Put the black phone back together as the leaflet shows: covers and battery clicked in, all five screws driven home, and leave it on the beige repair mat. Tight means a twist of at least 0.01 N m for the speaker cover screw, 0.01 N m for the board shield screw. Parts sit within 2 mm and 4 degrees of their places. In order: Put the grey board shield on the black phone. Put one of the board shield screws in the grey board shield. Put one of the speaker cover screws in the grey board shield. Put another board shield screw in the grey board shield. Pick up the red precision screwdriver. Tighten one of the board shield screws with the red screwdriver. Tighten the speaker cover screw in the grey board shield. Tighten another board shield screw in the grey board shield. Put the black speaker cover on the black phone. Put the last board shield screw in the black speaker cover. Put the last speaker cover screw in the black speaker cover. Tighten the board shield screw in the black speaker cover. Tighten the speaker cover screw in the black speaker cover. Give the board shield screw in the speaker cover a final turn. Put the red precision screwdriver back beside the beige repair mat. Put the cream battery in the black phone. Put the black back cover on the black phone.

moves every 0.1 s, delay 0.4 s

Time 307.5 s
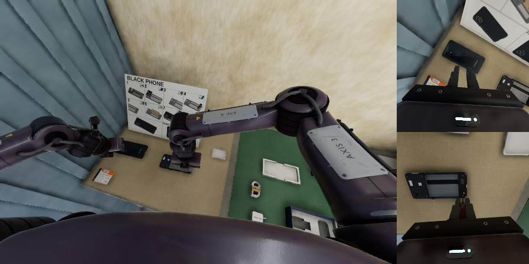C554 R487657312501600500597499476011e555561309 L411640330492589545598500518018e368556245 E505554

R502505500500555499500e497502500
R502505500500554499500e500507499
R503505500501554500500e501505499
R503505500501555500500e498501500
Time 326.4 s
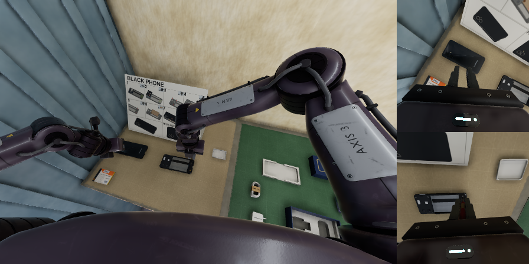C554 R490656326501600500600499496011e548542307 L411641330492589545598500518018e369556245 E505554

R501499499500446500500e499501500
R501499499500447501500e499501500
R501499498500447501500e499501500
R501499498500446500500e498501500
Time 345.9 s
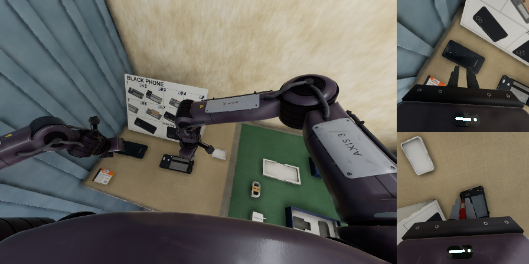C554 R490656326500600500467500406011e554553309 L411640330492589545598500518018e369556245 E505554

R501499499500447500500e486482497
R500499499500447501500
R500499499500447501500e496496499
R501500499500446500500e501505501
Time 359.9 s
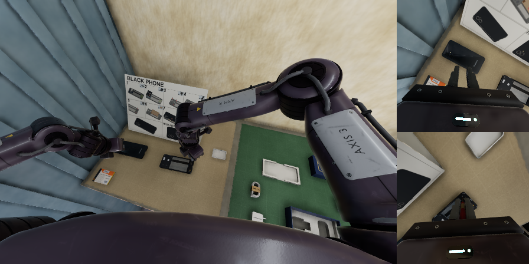C554 R490657326501600499572499430011e550547308 L411641330492589545598500518018e369556245 E505554

R502501500500490500500
hold
hold
hold
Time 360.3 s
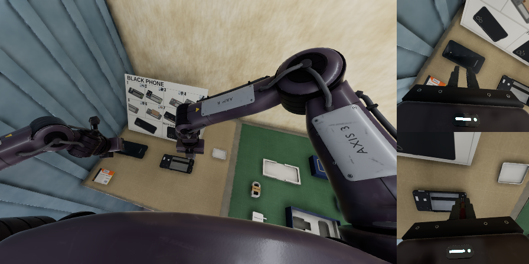C554 R490656326500600500600500499011e548542308 L411640330492589545598500518018e369556245 E505554

hold
hold
R501500498
R500501498
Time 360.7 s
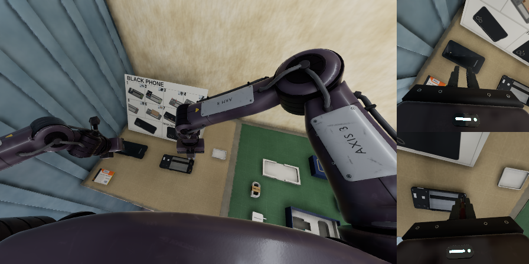C554 R490657326501600500600499502011e548543307 L411641330492589545598500518018e369556244 E505554

R500504498
R501506499501504500500
R501506499501523501500
R501506499500543501500
R502506499499552500500
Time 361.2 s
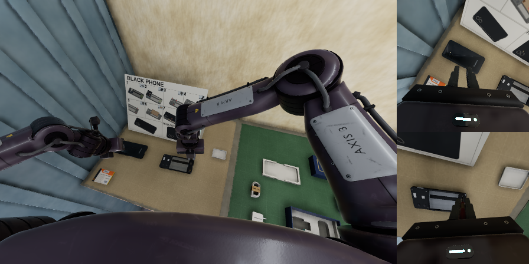C554 R490657326501600500600499502011e548543308 L411640330492589545598500518018e369556245 E505554

R502506499499554500500
R502506498500555500500e506522502
R502506498500555500500e504521501
R502506498500554500500e503520500
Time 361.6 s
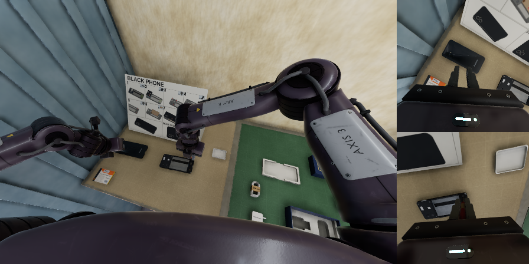C554 R490657326500600500591500459011e550547309 L411641330492589545598500518018e369556246 E505554

R502506498499554500500
R502506498499555500500
R502506498499555500500
R502506499500555500500e500511499
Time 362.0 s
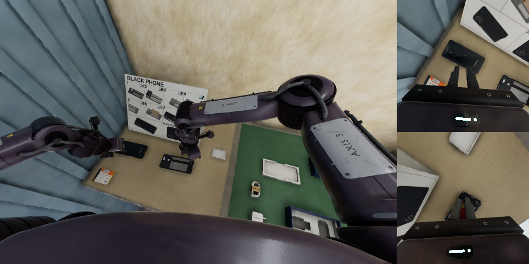C554 R490657326500600500541500409011e554555309 L411641330492589545598500518018e369556245 E505554

R502506498500554500500e500507499
R502506498500554500500e499511499
R502505499499551500500
R502505499499532500500
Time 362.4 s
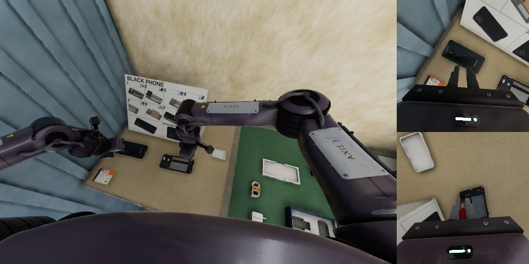C554 R490657326500600500452500413011e556563309 L411641330492589545598500518018e368556245 E505554

R502505498500511500500
hold
hold
R502500499
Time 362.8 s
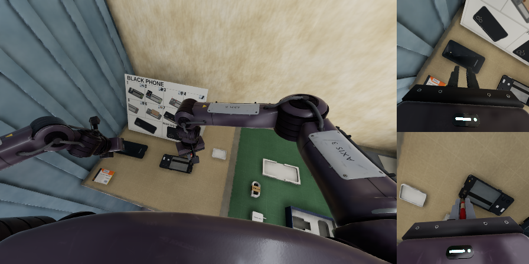C554 R490657326500600499405499469011e557566308 L411640330492589545598500518018e369556245 E505554

R502496499500497500500e497489502
R502496499500477500500e494481503
R502497498500456500500e494481502
R501498498500448500500
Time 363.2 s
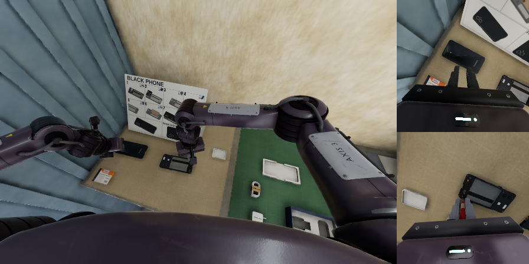C554 R490657326500600500404500473011e557566308 L411640330492589545598500518018e369556245 E505554

R501499499500447500500
R501500499500447500500e490482501
R501499499500447500500
R501499499500446500500e492488500
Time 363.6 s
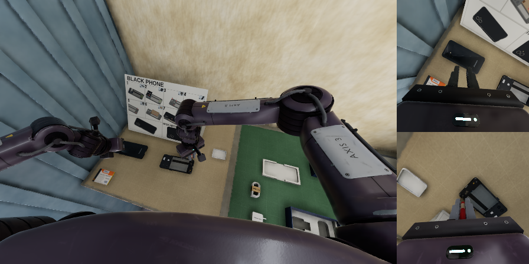C554 R490657326500600499425500434011e557561308 L411641330492589545598500518018e369556244 E505554

R501499499500450501500
R501500499500470501500
R501500499501490500500
hold
